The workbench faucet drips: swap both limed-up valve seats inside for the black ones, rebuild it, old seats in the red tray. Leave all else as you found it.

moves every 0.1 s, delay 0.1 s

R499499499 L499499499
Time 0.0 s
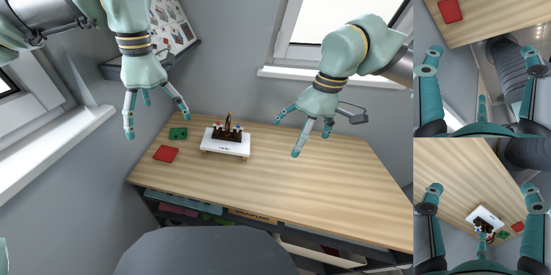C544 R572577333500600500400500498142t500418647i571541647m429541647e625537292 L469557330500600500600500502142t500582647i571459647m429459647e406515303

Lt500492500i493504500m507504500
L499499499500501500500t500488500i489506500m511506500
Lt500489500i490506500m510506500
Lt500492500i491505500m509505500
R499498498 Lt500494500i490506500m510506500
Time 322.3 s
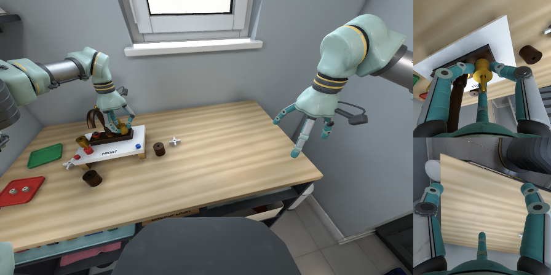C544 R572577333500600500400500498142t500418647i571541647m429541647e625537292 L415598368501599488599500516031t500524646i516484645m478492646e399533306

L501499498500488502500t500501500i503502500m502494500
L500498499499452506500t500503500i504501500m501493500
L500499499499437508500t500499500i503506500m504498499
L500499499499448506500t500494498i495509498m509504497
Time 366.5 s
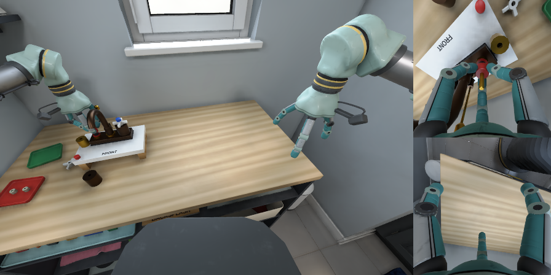C544 R572577333500600500400500498142t500418647i571541647m429541647e625537292 L390595362503600500401503486020t500518646i515491647m484491646e381538291

L501507499
L501506499
hold
hold
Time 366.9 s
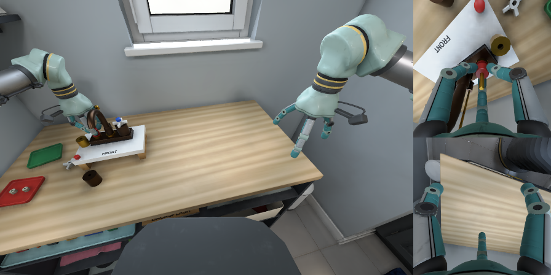C544 R572577333500600500400500498142t500418647i571541647m429541647e625537292 L390597362503600500401503487020t500518646i515491647m484491646e381540291

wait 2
Lt500494498i492505496m507504497
L500499498500501500500t500498499i498502499m502501499
Lt500501500i501500500m499500500
L500497498500502500500t500502500i502499500m498499500
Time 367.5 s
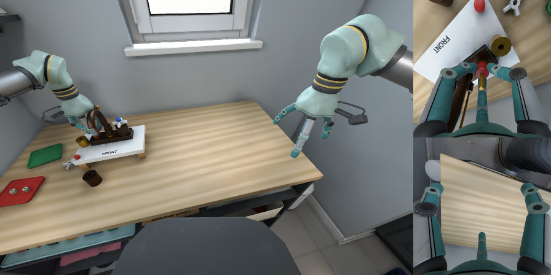C544 R572577333500600500400500498142t500418647i571541647m429541647e625537292 L390598362503600500401503487022t500519647i516490647m483491646e381540291

L500490499t500503500i503498500m497498500
L499481498501501500500t500500499i500500499m501500500
L495475495503498499500t500505500i505497500m496497500
L489475491506494499500t500509500i508495500m493496500
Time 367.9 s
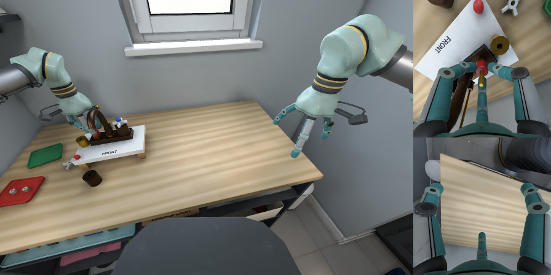C544 R572577333500600500400500498142t500418647i571541647m429541647e626537292 L390595362503600500401503488025t500520646i518489646m482490646e381539291

L480484486509490498500i508496500
L474495482512487497500
L472507481512487496500
L475515483512488496500m499499500
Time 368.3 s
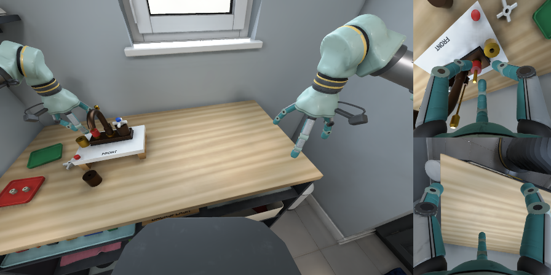C544 R572577333500600500400500498142t500418647i571541647m429541647e625537292 L383591358505599511403507477043t500529646i526485646m475486646e373539281

L482519488508491498500
L490519492
L496514496
L500508498501499500500
